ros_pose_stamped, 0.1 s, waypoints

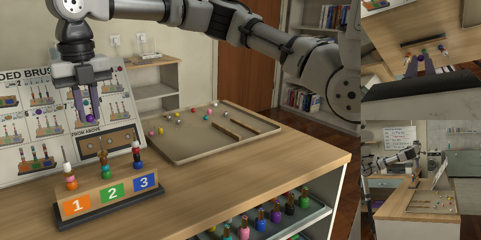R 572 418 207, 1 -2 -100, 0 -100 2, 18. Base. Camera -18 516 426, 81 -44 -39, -49 -87 -3
pose: {position: {x: 0.5720, y: 0.4184, z: 0.2065}, orientation: {x: 1.000, y: 0.000, z: 0.007, w: 0.009}}
gripper: {position: 0.0179}
base: {forward: 0.0000, left: 0.0000, turn_left: 0.000}

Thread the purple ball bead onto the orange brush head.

pose: {position: {x: 0.5388, y: 0.4830, z: 0.2067}, orientation: {x: 1.000, y: 0.000, z: 0.004, w: 0.011}}
gripper: {position: 0.0129}
base: {forward: -0.0001, left: 0.0001, turn_left: 0.000}
